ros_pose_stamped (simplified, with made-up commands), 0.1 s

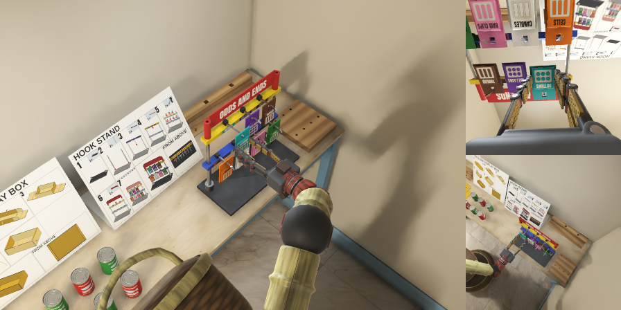R 616 -325 247, 98 22 1, -22 98 0, 50. Base. Camera -220 281 1481, 53 -35 -78, -54 -84 1
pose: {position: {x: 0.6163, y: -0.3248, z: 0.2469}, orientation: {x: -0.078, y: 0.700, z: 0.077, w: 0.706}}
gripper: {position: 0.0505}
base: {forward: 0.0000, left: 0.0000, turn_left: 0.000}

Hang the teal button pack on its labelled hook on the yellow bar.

pose: {position: {x: 0.6212, y: -0.3233, z: 0.2480}, orientation: {x: -0.078, y: 0.700, z: 0.077, w: 0.706}}
gripper: {position: 0.0470}
base: {forward: -0.0001, left: 0.0002, turn_left: 0.000}
